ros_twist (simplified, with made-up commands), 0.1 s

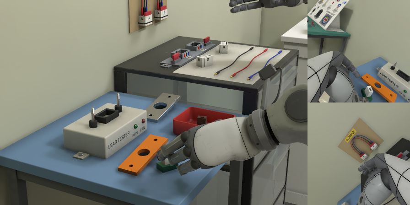R 611 -288 230, 34 93 -11, 92 -35 -14, 104, tips 9 -10 133, 25 112 135, 7 113 135, -11 113 131. L 609 253 53, 66 -48 -58, -58 -81 0, 33, tips 13 -16 134, 16 -85 135, 7 -47 80, -11 -44 71. Camera 342 1008 443, 36 -86 -35, -92 -38 -1

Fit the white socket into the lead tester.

right_twist: {linear: {x: 0.000, y: 0.000, z: 0.000}, angular: {x: 0.00, y: 0.00, z: 0.00}}
right_gripper: {position: 0.104}
right_thumb: {thumb_x: 0.000, thumb_y: 0.000, thumb_z: 0.000}
right_index: {index_x: 0.000, index_y: 0.000, index_z: 0.000}
right_middle: {middle_x: 0.000, middle_y: 0.000, middle_z: 0.000}
right_ring: {ring_x: 0.000, ring_y: 0.000, ring_z: 0.000}
left_twist: {linear: {x: 0.010, y: -0.002, z: -0.008}, angular: {x: 0.00, y: 0.00, z: 0.00}}
left_gripper: {position: 0.032}
left_thumb: {thumb_x: -0.003, thumb_y: -0.010, thumb_z: 0.000}
left_index: {index_x: 0.000, index_y: 0.021, index_z: 0.000}
left_middle: {middle_x: 0.000, middle_y: 0.000, middle_z: 0.000}
left_ring: {ring_x: 0.000, ring_y: 0.000, ring_z: 0.000}
